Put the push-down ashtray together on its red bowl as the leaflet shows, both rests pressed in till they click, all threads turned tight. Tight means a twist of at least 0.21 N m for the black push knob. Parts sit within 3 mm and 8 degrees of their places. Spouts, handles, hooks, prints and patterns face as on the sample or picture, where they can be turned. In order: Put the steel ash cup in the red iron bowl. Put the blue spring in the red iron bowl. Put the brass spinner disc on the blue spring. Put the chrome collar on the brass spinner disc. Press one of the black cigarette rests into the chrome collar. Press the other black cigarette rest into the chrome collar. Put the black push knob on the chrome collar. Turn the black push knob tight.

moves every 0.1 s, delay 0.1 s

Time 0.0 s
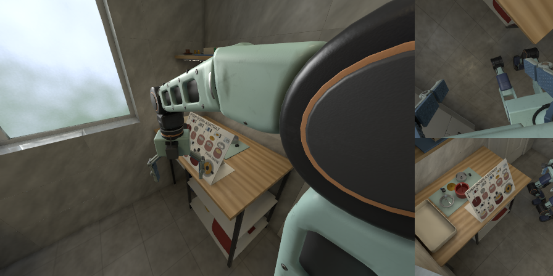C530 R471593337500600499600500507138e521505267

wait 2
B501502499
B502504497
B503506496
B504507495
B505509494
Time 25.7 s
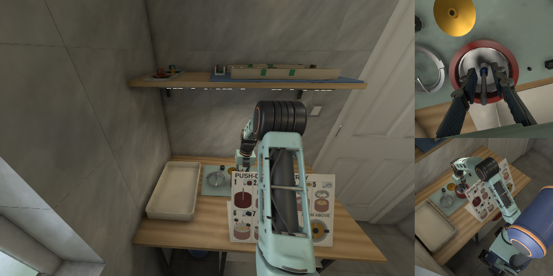C530 R545651392499600500600501492030e535530321

R500463500
R499455502
R499455506
R497468521
R494485536
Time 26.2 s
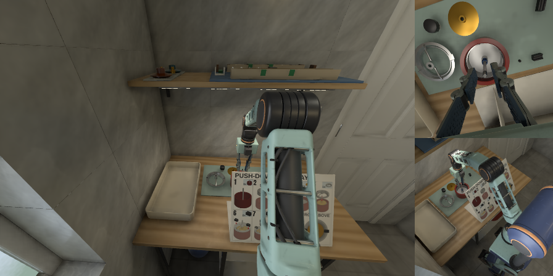C530 R545629394499600500600501492030e534525316

R493509541
R494527538
R494537535
R494542532
R495542523
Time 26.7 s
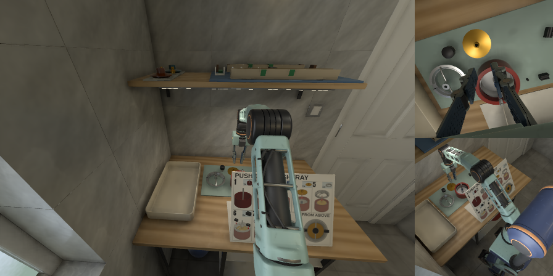C530 R541639414499600499600501492030e534545333

R497539516
R499529509
R499518504
R500509501
hold
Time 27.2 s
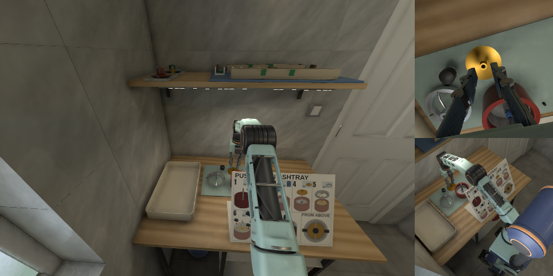C530 R540654421499600499600501492030e533554339

hold
hold
R500503500
R500507501
R499512501
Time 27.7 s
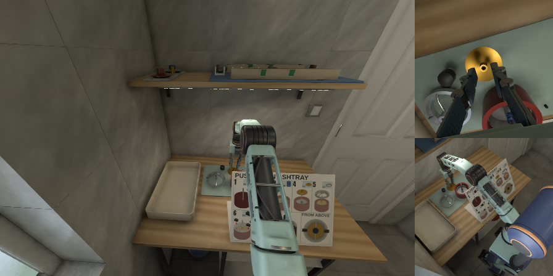C530 R540656421499600500600501492030e534555339

R499514500
R500513500
R500508500500500500479
R500505500
hold
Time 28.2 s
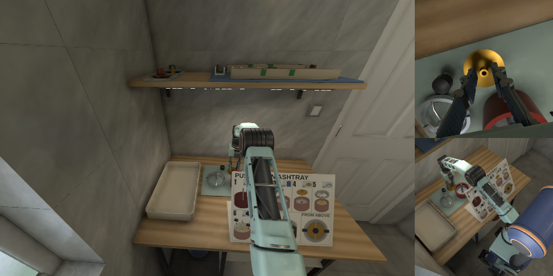C530 R540661421499600499600501492021e534557340

hold
hold
hold
hold
R500494500
R500486500
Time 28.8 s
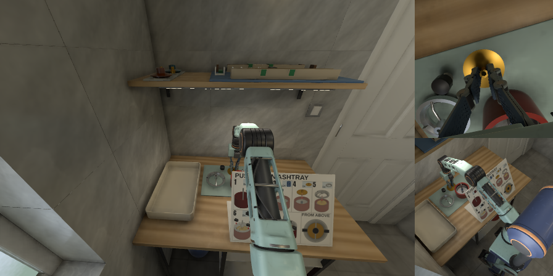C530 R540661420499600499600501492015e534557340

R500473500
R501462499
R501455495
R502452490
R503455481
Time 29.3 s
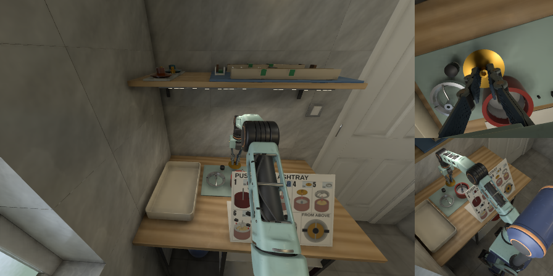C530 R541641418499600500600501492015e533546334

R505458473
R507465465
R507474460
R507487458
R506498462
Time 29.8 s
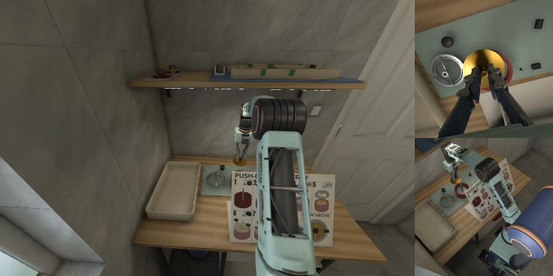C530 R544624399499600500600501492015e534526317

R505506474
R503508487
R501506495
R500502499500501500500
hold
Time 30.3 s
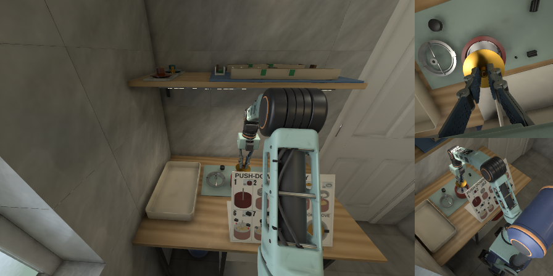C530 R545627392499600500600501491015e534522312

hold
R500502500
R500504500
R500506500
R500508500
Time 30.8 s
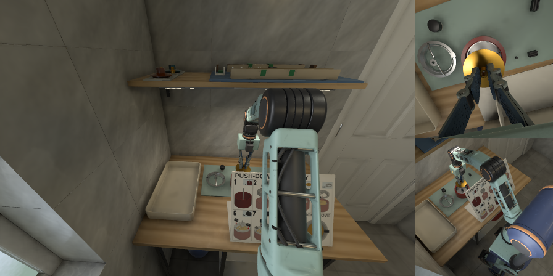C530 R545628392499600500600501491015e534523312

R500510500
R499513500
R499519500
R500523500
R500525500
